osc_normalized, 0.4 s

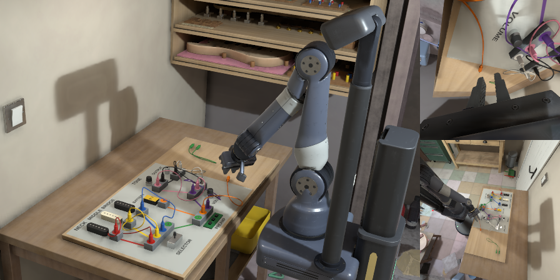R 368 -94 112, 45 -44 -77, 69 73 -2, 20. Base. Camera -272 1505 1035, 37 -82 -43, -90 -43 5

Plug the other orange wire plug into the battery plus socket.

[0.001, -0.003, -0.281, 0.021, -0.013, -0.016, 0.64, 0.000, 0.000, 0.000]
